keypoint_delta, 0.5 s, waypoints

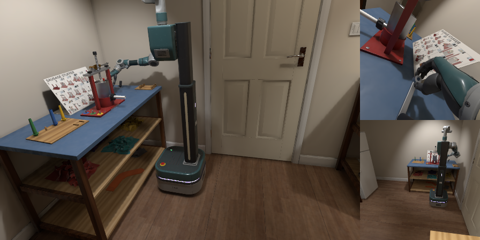R -641 494 1859, -16 95 -28, -54 -32 -78, 14, tips 14 33 125, 25 62 125, 6 62 124, -10 42 56, -22 42 51. Base. Camera 1349, -3 43 90, 100 7 0

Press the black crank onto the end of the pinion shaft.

R544451517450426379475416410t505532486i496483493m499487494r499501499l500499501 B500500500
